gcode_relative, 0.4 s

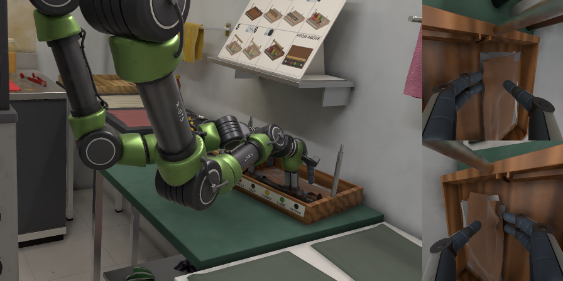R 734 21 57, 53 -3 -84, -82 -25 -51, 38, tips 0 -28 146, 12 27 147, -12 27 147. L 703 176 58, 56 21 -80, 82 3 57, 36, tips 0 27 146, 12 -26 147, -12 -26 147. Base. Camera -189 -855 532, 53 80 -28, 84 -53 10

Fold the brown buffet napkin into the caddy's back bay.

T1 G91 G1 X2.2 Y7.3 Z-3.3 A-0.7 B11.4 C-2.0 S50.9
T1 M100 (thumb) 0.0 -5.3 0.0
T1 M100 (index) 0.0 5.5 0.1
T1 M100 (middle) 0.0 5.2 0.1
T2 G91 G1 X1.3 Y-3.6 Z-1.0 A-3.5 B3.1 C0.5 S45.1
T2 M100 (thumb) 0.0 3.1 0.1
T2 M100 (index) 0.0 -2.7 0.0
T2 M100 (middle) 0.0 -3.5 0.1
